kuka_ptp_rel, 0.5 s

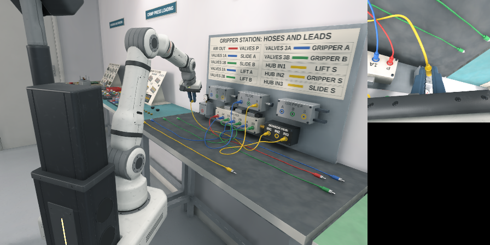R joints 6 12 97 4 41 -7, 654 -51 160, 50 0 -87, 2 100 1, 11. Torso joints 345. Base. Camera -528 -422 408, 90 32 -30, 34 -94 2

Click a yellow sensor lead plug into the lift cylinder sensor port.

PTP_REL {A1 3.27, A2 -2.08, A3 -1.70, A4 -11.55, A5 4.30, A6 22.54}
GRIP(0.0)
